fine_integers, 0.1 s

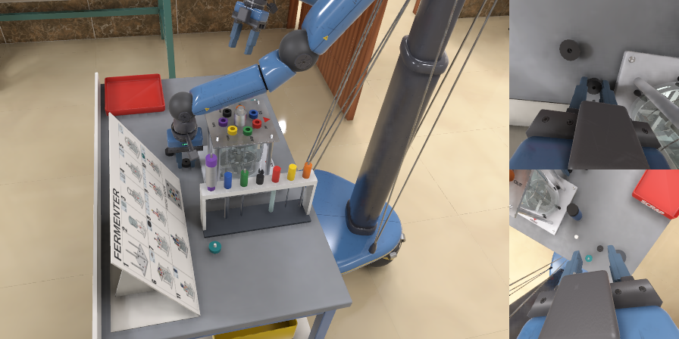R 428 -8 229, 23 35 -91, 84 -54 0, 50. L 552 296 17, 3 -10 -99, -97 -23 0, 27. Base. Camera 358 1218 959, -1 -70 -72, -100 -6 7
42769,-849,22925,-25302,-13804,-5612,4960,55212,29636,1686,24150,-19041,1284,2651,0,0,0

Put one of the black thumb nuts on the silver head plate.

42773,-845,22924,-25302,-13804,-5610,4960,55231,29640,4450,24156,-19036,1287,145,2,-5,-3
